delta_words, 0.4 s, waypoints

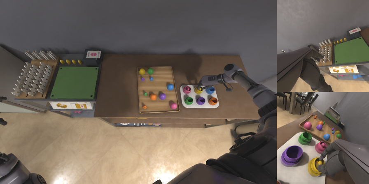R 474 792 359, 0 100 0, -98 0 18, 3, tips 15 34 125, 22 61 126, 5 44 69, -12 41 61, -27 39 55. L -583 485 114, 0 100 0, 49 0 -87, 96, tips 15 12 123, 26 -105 124, 5 -106 125, -16 -106 122, -40 -102 103. Camera 851, 0 92 38, 100 0 0

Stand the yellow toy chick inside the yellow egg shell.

R right 0 tipaway 0 open 3t500498500i500502500m500500500r500500500l500500500 L right 0
